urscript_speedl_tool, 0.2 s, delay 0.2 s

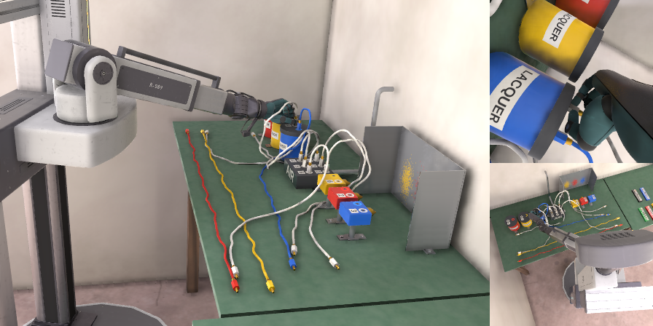R 216 589 1836, 94 25 -22, 23 -1 97, 0, tips 14 41 104, 19 60 103, 7 32 70, -8 29 64, -17 31 57. Base. Camera 1518, 2 38 93, 100 -5 0

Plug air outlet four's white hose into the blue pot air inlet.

speedl(in_tool([-0.049, 0.012, 0.001, 0.00, 0.00, 0.00]), a=5)
rq_move(255)
set_thumb([-0.010, -0.041, 0.034])
set_index([-0.012, 0.038, 0.041])
set_middle([0.000, 0.000, 0.000])
set_ring([-0.001, -0.002, -0.006])
set_little([0.002, 0.000, -0.006])
set_base([0.000, 0.000, 0.00])
